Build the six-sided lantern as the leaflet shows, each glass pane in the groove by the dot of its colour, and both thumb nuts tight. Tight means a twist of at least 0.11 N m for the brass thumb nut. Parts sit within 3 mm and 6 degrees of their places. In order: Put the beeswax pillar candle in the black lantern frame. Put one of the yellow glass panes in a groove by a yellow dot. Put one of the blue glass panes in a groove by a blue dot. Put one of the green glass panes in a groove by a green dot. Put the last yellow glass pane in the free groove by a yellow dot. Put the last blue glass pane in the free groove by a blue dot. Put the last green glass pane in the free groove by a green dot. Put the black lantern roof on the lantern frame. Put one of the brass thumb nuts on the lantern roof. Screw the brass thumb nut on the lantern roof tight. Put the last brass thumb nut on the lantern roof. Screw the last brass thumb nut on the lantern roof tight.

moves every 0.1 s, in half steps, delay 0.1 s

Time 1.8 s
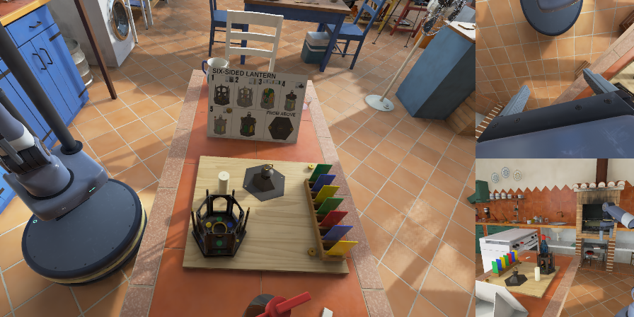C549 R378606318500600499559501581110e329575380

hold
R500496500
R500488500e500490500
R500478500e500476500
R498468500e498464500
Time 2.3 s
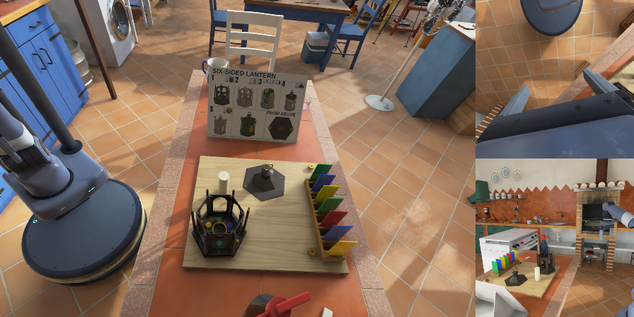C549 R378604318500600499559501581110e329574380

R498460500e500460500
R500450500e501458498
R500448498e503458497
R500452498e501458498
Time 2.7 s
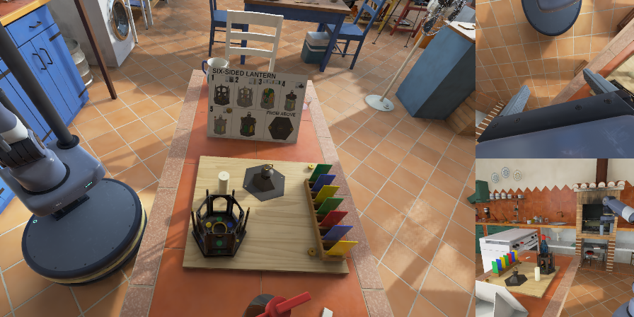C549 R378595318500600499559501581110e329566380

R498456500e500458500
R498462500e499460502
R500460500e500460500
R500460500e500460500
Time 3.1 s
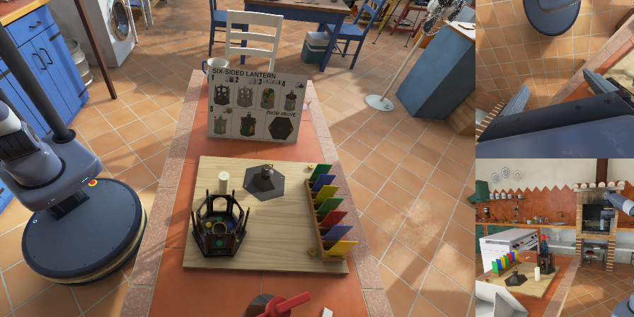C549 R378585317500600499559501581110e329557380

R500458500e500460500
R498462500e498460500
R498462500e500460500
R498458500e500460500
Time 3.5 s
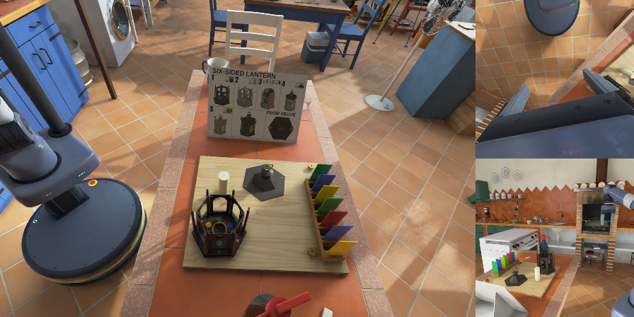C549 R378577318500600499559501581110e329548380

R500456498e500458500
R500456498e500456500
R500458500e500456500
R498460500e498458500
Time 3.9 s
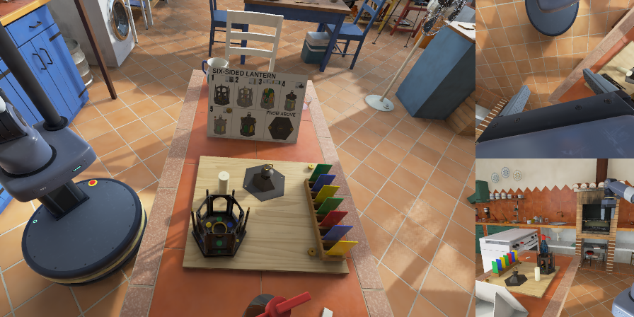C549 R378567317500600499559501581110e329539380

R498460500e500460500
R500458500e500460500
R500464500e500460500
R500470500e497458503
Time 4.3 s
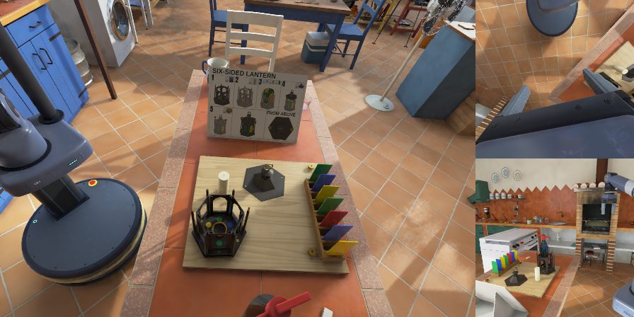C549 R378558318500600499559501581110e329530380

R498482500e497470503
hold
hold
hold
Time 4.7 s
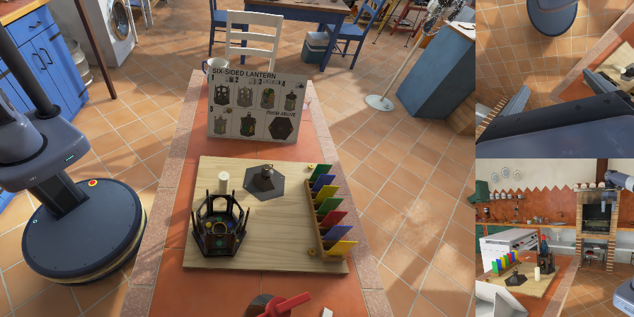C549 R378555318500600499559501581110e329524380

hold
hold
B502501501
B508504502
B517509504
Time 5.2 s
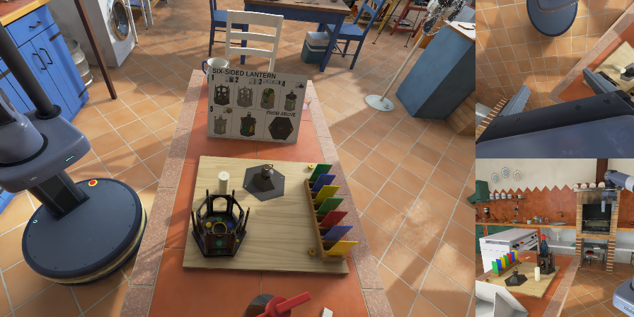C549 R379555318500600499559501581110e329524380

B525514506
B532517508
B539521510
B545525512
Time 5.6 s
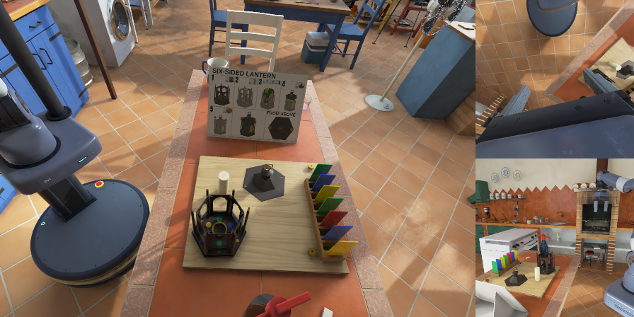C549 R393555317500600499557501582110e341524379

R504500499 B550527513
B555530514
B558532515
B560533516
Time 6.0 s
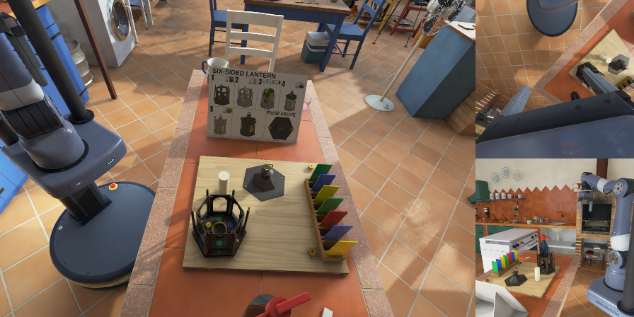C549 R422555317500600499554501584110e365524377

B560533516
B560533515
B559532515
B556531515
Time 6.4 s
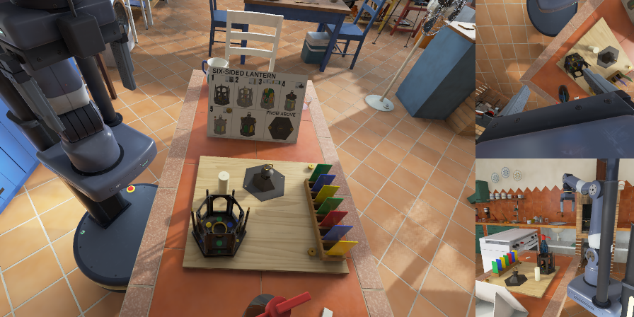C549 R455555319500600499550501587110e396524376

B553529514
B548526512
B542523510
B536519509
